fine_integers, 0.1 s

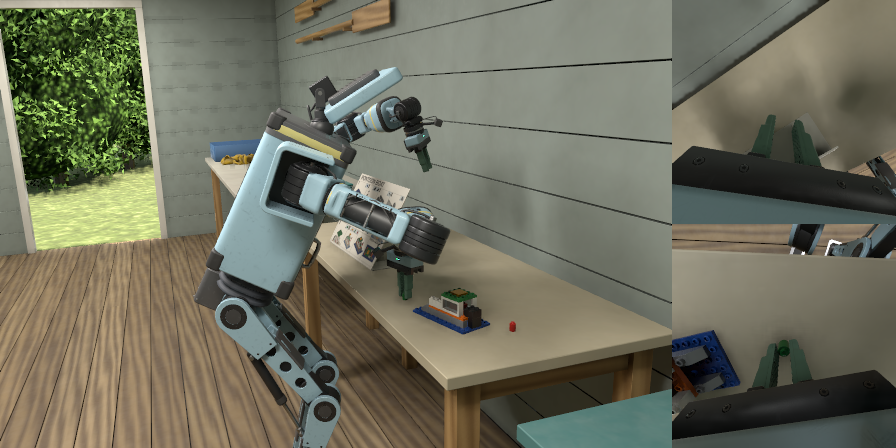R 335 -108 20, 0 0 -100, -51 86 0, 16. L 475 291 326, 31 0 -95, -47 -87 -15, 24. Base. Camera 100 -1708 615, 3 97 -23, 100 -4 -4
33505,-10819,1972,8214,-30281,39,1640,47488,29061,32599,-29260,7803,-4669,2439,0,0,0

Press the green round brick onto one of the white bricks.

33495,-10821,1961,8223,-30287,44,40,47461,29084,32594,-29260,7804,-4668,2439,2,25,0
